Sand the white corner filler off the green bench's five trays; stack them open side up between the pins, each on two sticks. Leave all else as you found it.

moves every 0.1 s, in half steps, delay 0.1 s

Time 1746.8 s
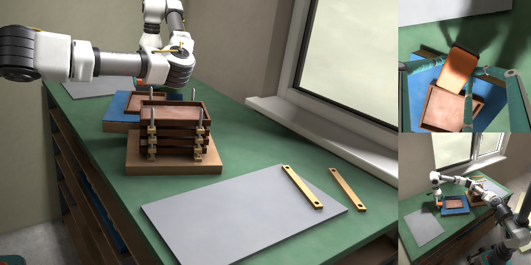C525 R459602562496600495600504495035t500456698i505513694m496513694e486558484

R485496517500452502500e490494521
R485496517500452502500i491485495m509471491
R485496517500452502500
R487498515500454502500e490492519
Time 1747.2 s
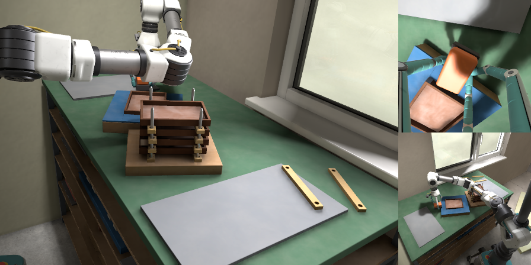C525 R457602566496600493597505523035t500456698i505513694m496513694e484558489

R487496513500458504500
R489496511500466502500
R491496509500474502500
hold
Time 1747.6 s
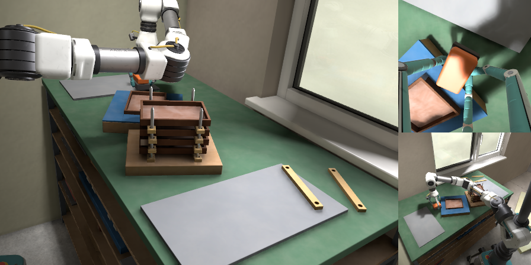C525 R455602568496600492589507544035t500456698i504513694m495513694e483557492

hold
hold
hold
R478496476491490495500e495494510
R460496453483484491500e495480512
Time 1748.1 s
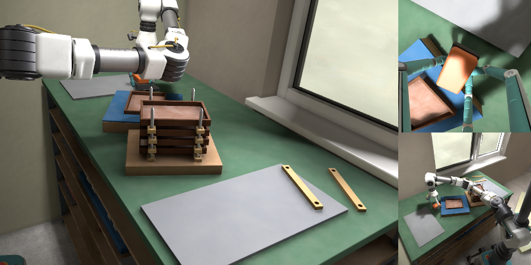C525 R455602569496600492587507548035t500456698i504513694m495513694e482557493

R456494440483484491500e502472502
R475494440e513476483
R516500454e521484466
R544504476
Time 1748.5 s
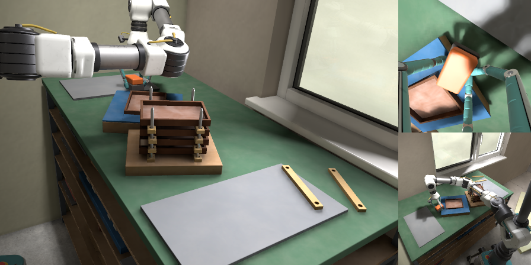C525 R450602561502599484584507554035t500456698i504513694m495513694e482553493

R527502506
R490494521i492484494m510472490
R469490509
R471492489
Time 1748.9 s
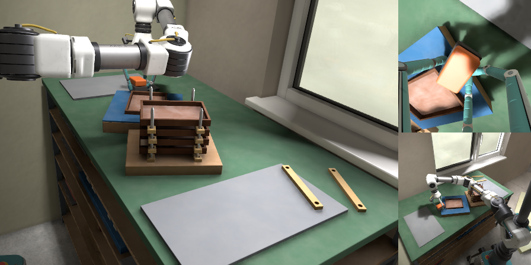C525 R453603560501599484584508554035t500457698i504513695m495513694e484552491

R508498475
R536504481
R521500508
R488496521
